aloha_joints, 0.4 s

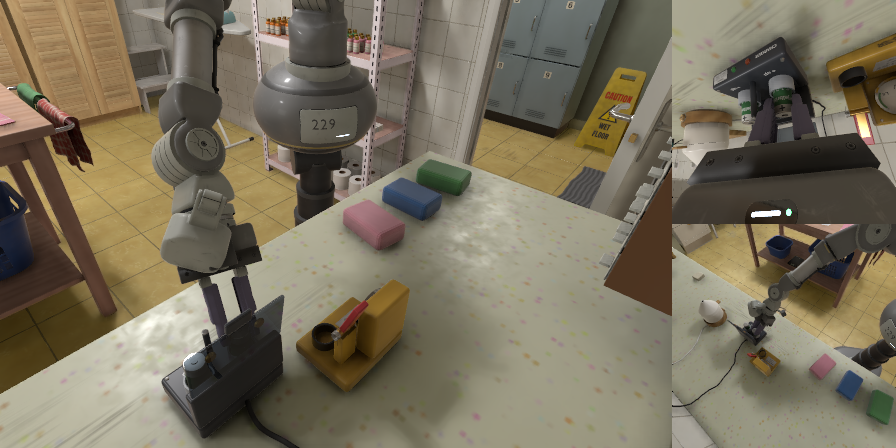R joints 41 76 27 61 16 18 -66, 724 -262 68, 64 14 -76, -21 98 0, 24. Torso joints 288. Camera 1062 -241 462, -78 23 -58, 26 96 3
[0.716, 1.324, 0.469, 1.071, 0.279, 0.316, -1.159, 0.25, 0.288]

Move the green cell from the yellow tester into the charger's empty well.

[0.702, 1.369, 0.461, 1.022, 0.274, 0.326, -1.160, 0.00, 0.287]
